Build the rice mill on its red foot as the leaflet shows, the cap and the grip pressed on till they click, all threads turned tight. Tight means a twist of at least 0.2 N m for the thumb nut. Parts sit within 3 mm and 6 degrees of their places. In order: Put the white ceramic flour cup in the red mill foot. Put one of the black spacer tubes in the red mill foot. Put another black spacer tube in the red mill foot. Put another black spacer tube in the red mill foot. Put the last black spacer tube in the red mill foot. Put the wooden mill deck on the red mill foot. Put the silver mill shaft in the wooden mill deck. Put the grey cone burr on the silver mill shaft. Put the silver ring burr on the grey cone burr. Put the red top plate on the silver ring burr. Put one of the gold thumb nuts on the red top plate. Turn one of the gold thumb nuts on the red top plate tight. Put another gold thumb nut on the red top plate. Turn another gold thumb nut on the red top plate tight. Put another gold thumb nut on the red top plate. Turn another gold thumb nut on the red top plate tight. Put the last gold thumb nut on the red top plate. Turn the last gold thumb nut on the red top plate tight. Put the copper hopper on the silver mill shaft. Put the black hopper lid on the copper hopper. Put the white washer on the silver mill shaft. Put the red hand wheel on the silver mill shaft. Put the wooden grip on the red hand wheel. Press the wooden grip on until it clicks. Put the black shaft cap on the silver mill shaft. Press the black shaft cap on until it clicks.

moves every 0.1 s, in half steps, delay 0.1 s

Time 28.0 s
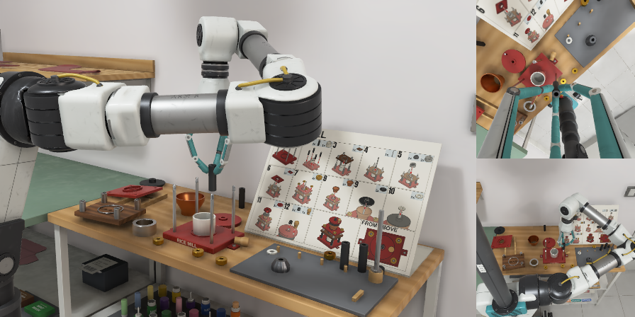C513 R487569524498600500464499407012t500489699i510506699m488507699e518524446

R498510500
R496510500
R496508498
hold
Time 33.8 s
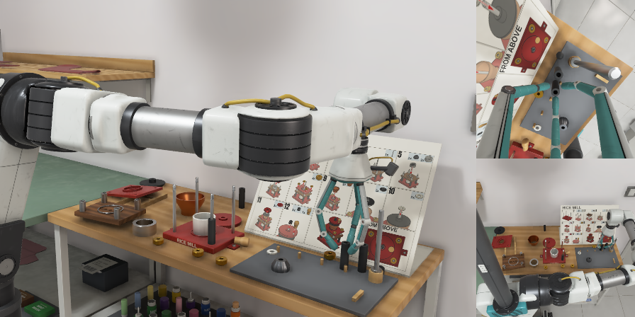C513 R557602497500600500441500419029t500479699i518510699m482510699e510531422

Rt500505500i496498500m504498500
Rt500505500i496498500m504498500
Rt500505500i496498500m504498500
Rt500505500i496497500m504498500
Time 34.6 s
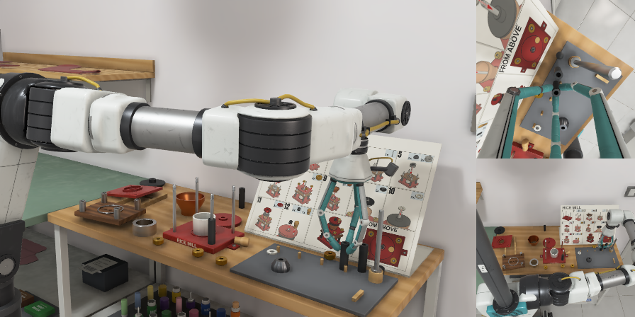C513 R557602497500600500441500419014t500487699i513507700m489507700e510531421

hold
Ri489494496
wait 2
R496474500
R490450504
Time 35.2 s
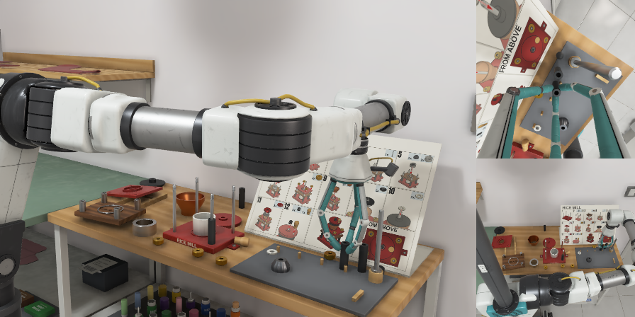C513 R557602497500600500441500419012t500488699i512507700m489506699e510531421

R469428522
R444420541
R419426560e513490523
R403434569e515490529
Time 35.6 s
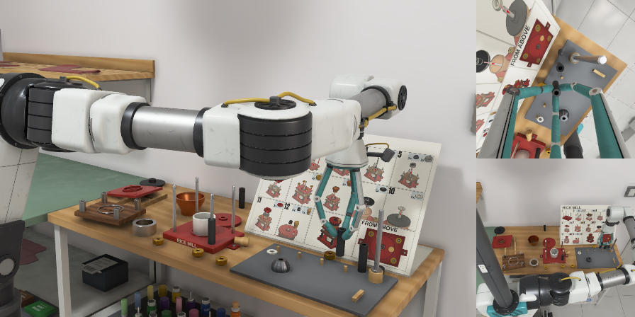C513 R553592501500600500441500419012t500488699i512507700m489506699e511530423

R396442573e518488535
R394446575
R394446575
R394446577
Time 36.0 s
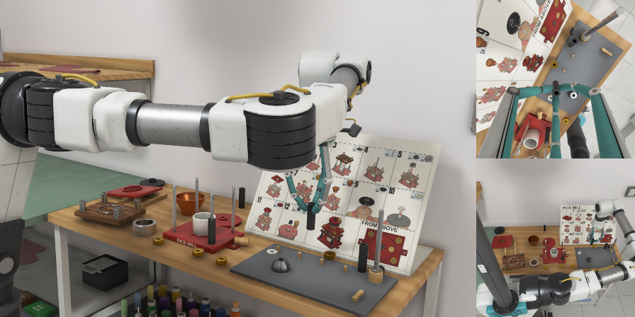C513 R537583513501600500441500419012t500488699i512507700m489506699e513528430

R394446575
R392448575
R394448575
R394448575e516478583
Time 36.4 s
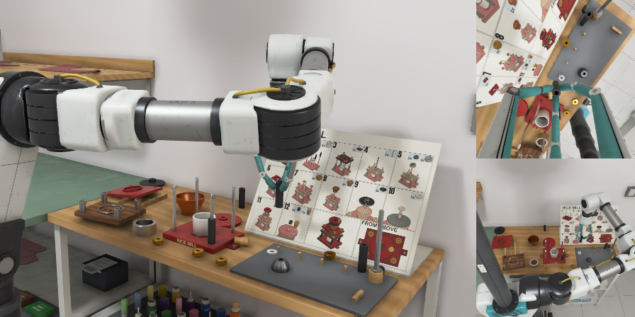C513 R520575525501600500441500419012t500488699i512507700m489506699e517527442

R394448575
R399452571
R419476556
R444500539i490493496m509497497
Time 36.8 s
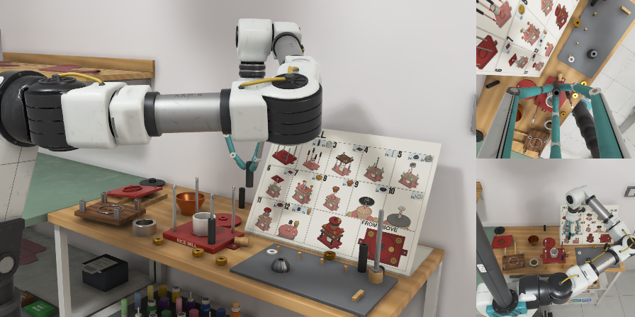C513 R503567537500600500441500419012t500488699i512507700m489506699e519523457

R469510520
R484508507
Ri488493495m509495496
hold
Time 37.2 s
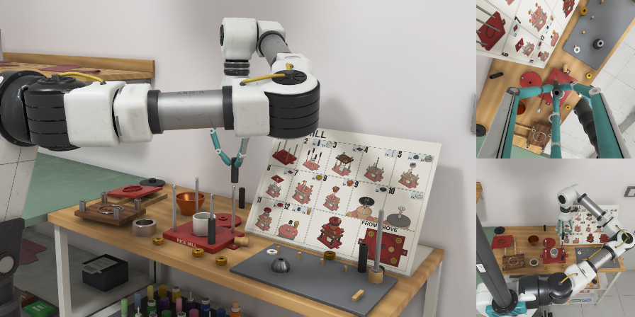C513 R498568541500600500441500419012t500488699i512507700m490507699e519523460

hold
Ri488493495
Rm510495497
Rt500508498i487493495
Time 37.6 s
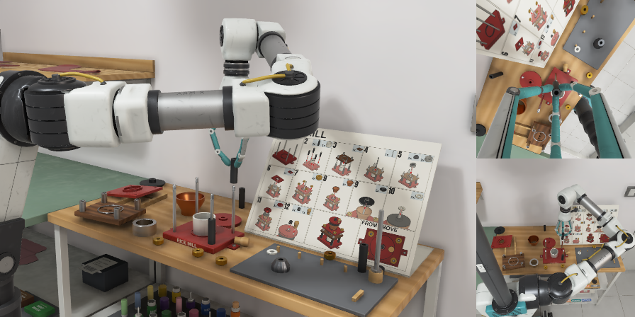C513 R498568541500600500441500419012t500488699i512506699m489506699e519523460

R496500500498500498500
R496504502494500498500m511495496
R496508502494500496500i487492494
R496510502494500498500i486491494m512494495
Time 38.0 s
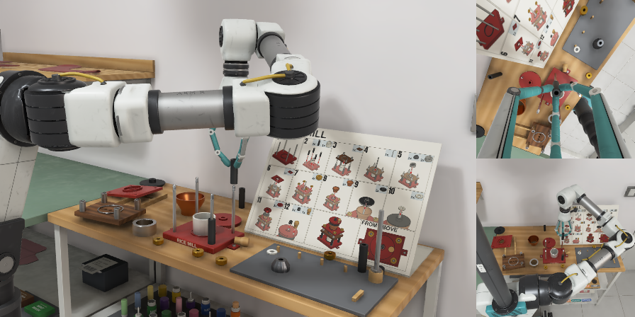C513 R498569541501600498441499419012t500489699i512507699m489507699e519523461

R498510500t500508497
R498510498t500509497
R498508500
Ri485492494m513494495
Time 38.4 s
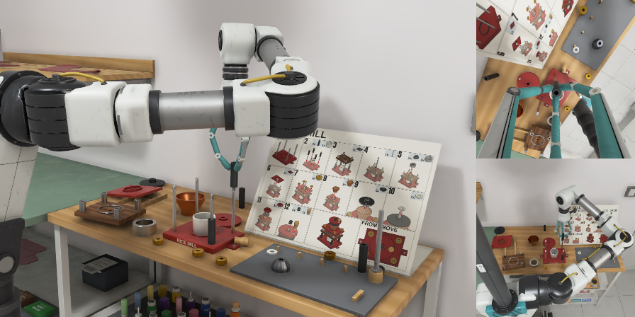C513 R498571541501600496441497419012t500488699i512506699m489506699e519524462

hold
hold
R496518498
R496542498
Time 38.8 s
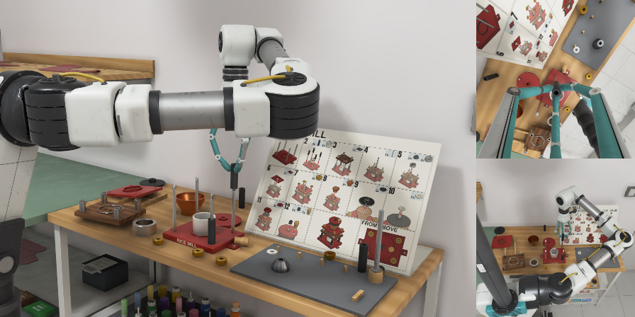C513 R498572541501600496441498419012t500489699i512507699m489506699e519524462

R496572498
R498594498
R498606500
R496608498
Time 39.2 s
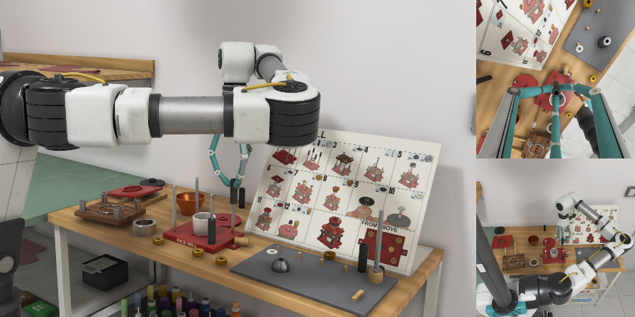C513 R498586541501600496441497419012t500489699i512507699m489506699e519529460

R496592500e499524484
R496572498t500507498i489493496m509496497
R496544498t500502499i496498499m503499499
Rt500499500i501500500m499500500
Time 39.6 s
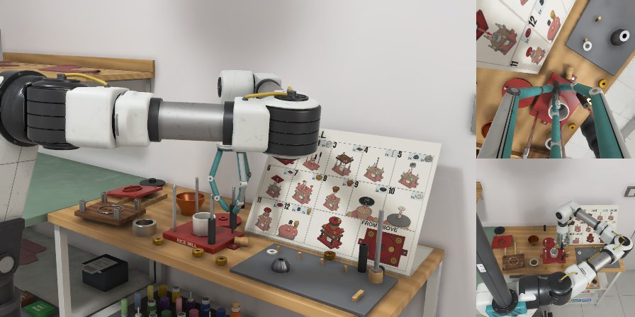C513 R498599541501600496441497419013t500488699i512507700m489507699e519532458

R498506500t500499500i501501500m499501500
Rt500498500i501501500m499501500
Rt500498500i502501500m498501500
Rt500495500i503502500m496502500
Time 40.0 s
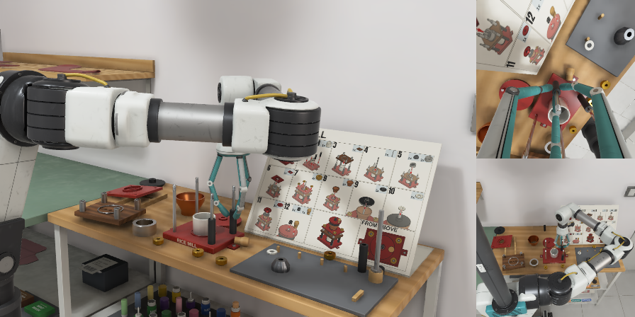C513 R498600541501600496441498419018t500486699i514508700m487508699e519533458

hold
Rt500497500
R496484500
R496462498
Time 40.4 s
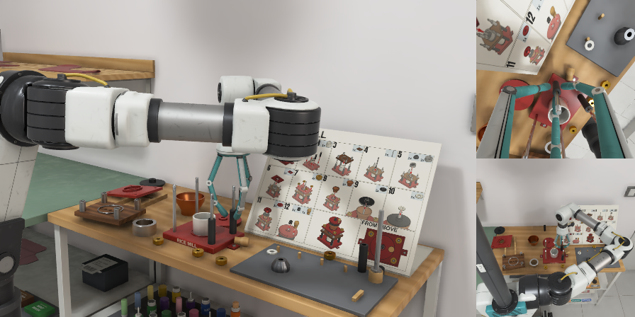C513 R498600541501600496441497419025t500481699i517510700m484509699e519533458

R498430500t500498500i501501499m498501500
R498398498
R500378498i501500500
R506372494500498500500
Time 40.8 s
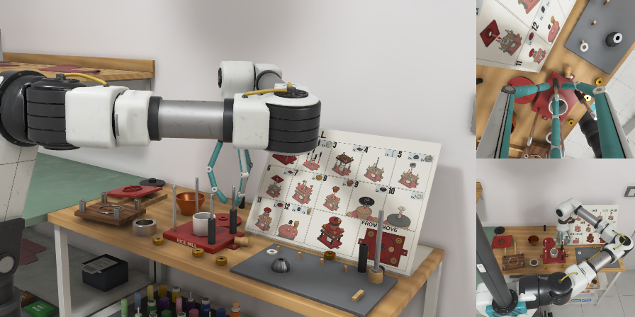C513 R499587541501600497441498419028t500479699i518511699m482510699e519529459

R527398479500492500500
R558444457500486500500
R587488436500480500500
R602514425502476500500
